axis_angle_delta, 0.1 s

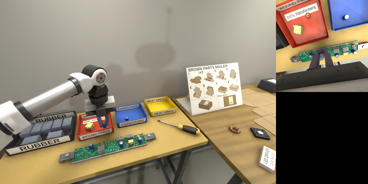R 662 44 954, 0 0 -100, 7 -100 0, 17. Base. Camera 258 -19 1339, 84 -18 -51, -21 -98 0

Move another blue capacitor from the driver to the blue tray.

position: 4.4 -3.8 0.3; rotation: 0.02 -1.00 0.02 0.4; gripper: 0.0
